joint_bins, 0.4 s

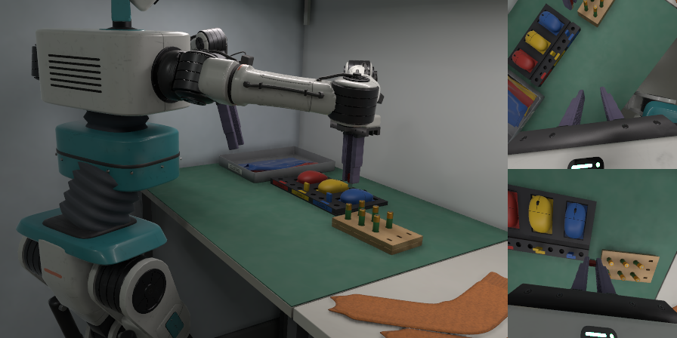R joints 68 77 -64 103 86 -95 49, 414 -430 105, 0 -1 -100, -40 -91 1, 16. L joints 83 -9 -74 104 77 -97 39, 286 -164 177, 8 -25 -97, -94 -34 1, 39. Torso joints 340. Base. Camera -759 -920 474, 80 53 -27, 56 -83 2

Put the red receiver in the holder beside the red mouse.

143 94 116 126 123 121 161 27 128 128 128 128 128 128 128 78 127 128 128 128
